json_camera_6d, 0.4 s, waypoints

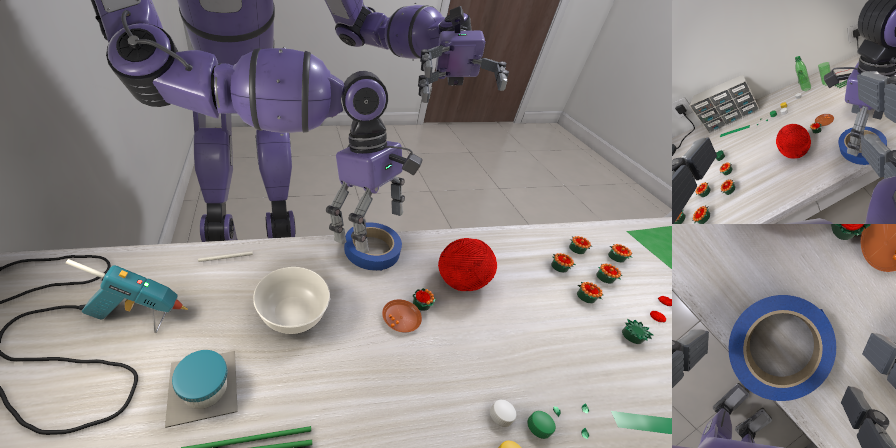R 76 10 707, 13 86 49, -69 43 -58, 128. L 249 -268 713, -14 75 -65, -99 -5 15, 128. Camera 514, 5 -76 -65
{"right": {"position": [0.076, 0.010, 0.707], "rotation": [0.712, 0.265, -0.651, -0.690, 0.434, -0.579], "gripper": 0.128}, "left": {"position": [0.249, -0.268, 0.713], "rotation": [-0.078, -0.661, -0.746, -0.987, -0.055, 0.153], "gripper": 0.128}}

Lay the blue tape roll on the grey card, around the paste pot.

{"right": {"position": [0.074, 0.035, 0.728], "rotation": [0.710, 0.259, -0.655, -0.691, 0.439, -0.575], "gripper": 0.128}, "left": {"position": [0.249, -0.267, 0.713], "rotation": [-0.078, -0.661, -0.746, -0.987, -0.055, 0.152], "gripper": 0.128}}
